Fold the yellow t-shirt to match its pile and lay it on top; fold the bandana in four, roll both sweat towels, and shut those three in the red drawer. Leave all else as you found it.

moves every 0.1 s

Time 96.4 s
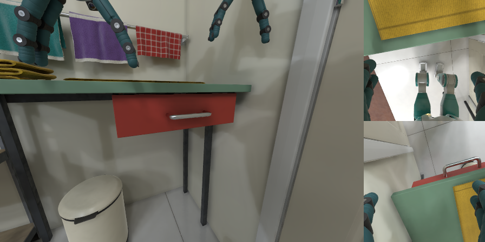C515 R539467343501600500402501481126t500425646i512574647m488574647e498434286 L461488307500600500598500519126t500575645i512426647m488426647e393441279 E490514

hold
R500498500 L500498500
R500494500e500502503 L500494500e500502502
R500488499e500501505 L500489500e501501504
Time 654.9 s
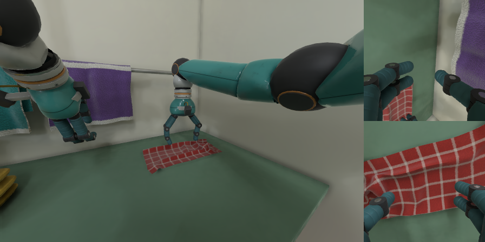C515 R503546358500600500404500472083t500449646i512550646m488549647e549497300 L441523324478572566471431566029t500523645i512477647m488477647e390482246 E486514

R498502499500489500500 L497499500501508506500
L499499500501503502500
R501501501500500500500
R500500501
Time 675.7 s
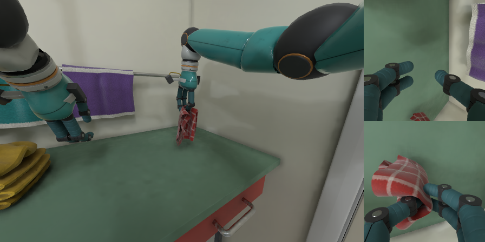C515 R505522373492598517457482588000t500494643i512507645m488508645e551485303 L440523324479571568479429567029t500523645i512477647m488477647e389481245 E486514

R503500495490501495500
R501500497492500496500i500487494
R501500498493500497500
R502499497495500497500e473470491
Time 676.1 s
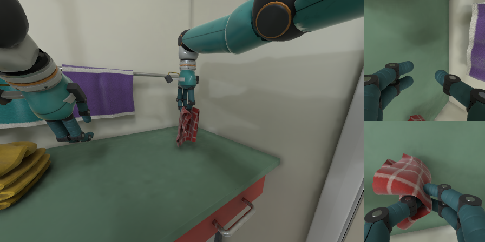C515 R506522371497600504456495590000t500494643i512507645m488507645e539472300 L440523324479571568479429567029t500523645i512477647m488477647e389481245 E486514

R502500497e487486495
Re497497498
hold
R501500500500501500500
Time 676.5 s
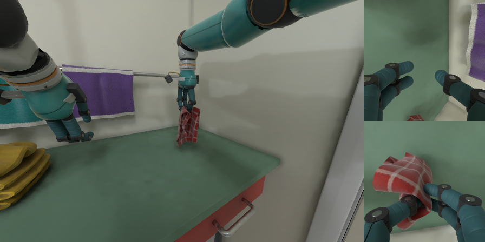C515 R506522370498600503456496590000t500494643i512507645m488507645e535468299 L440523324479571568479429567029t500523645i512477647m488477647e389481245 E486514

hold
hold
hold
hold
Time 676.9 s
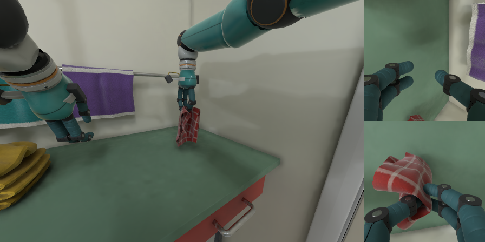C515 R507522370498600503457496590000t500494643i512507645m488507645e535468299 L440523324479571568479429567029t500523645i512477647m488477647e389481245 E486514

hold
hold
hold
hold
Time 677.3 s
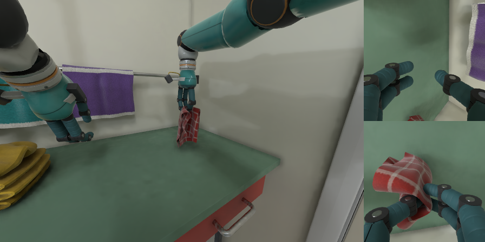C515 R507522370498600503457496590000t500494643i512507645m488507645e535468299 L440523324479571568479429567029t500523645i512477647m488477647e389481245 E486514

hold
hold
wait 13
R500500500500487499500
R500500500500473499500
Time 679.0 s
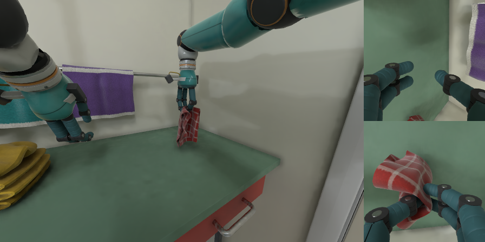C515 R507522370499600503445496583000t500494643i512507645m488507645e535469299 L440523324479571568479429567029t500523645i512477647m488477647e389481245 E486514

R500501500500468499500
R500500500500469499500
R500500500500469499500
R500499500501469499500
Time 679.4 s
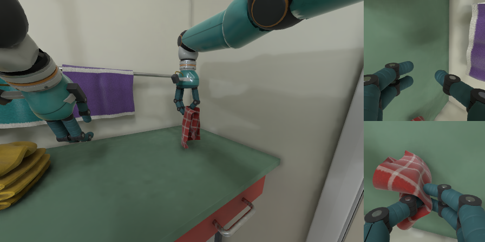C515 R507522370498600503413497549000t500494643i512507645m488507645e536469299 L440523324479571568479429567029t500523645i512477647m488477647e389481245 E486514

R500500500501469498500e500500500
R501501500500469498500
R499499500500468499500
R500501500500468499500
